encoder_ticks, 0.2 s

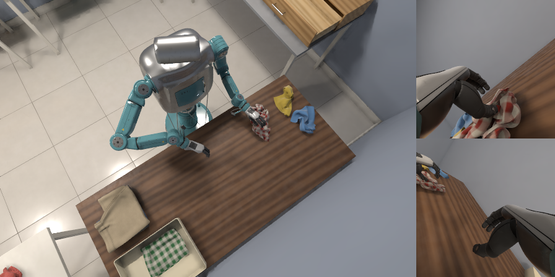R joints 60 59 -68 130 31 -48 47, 478 -137 183, 29 19 -94, 78 52 34, 45, tips 15 17 124, 21 76 125, 4 77 125. L joints -7 14 -8 112 -51 -31 63, 505 294 67, 68 18 -71, -69 -19 -70, 40, tips 15 -19 124, 21 -74 125, 4 -75 125. Torso joints 304. Base. Camera 752 -287 1487, -24 16 -96, 55 83 0
2732,2719,1272,3527,2397,1501,2586,45,15,17,124,21,76,125,4,77,125,1972,2204,1958,3325,1464,1695,2768,40,15,-19,124,21,-74,125,4,-75,125,304,0,0,2048

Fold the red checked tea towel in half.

2733,2719,1272,3527,2397,1501,2586,44,15,17,124,21,77,125,4,76,125,1980,2208,1958,3321,1471,1694,2764,41,15,-19,124,21,-74,125,4,-75,125,304,0,0,2048
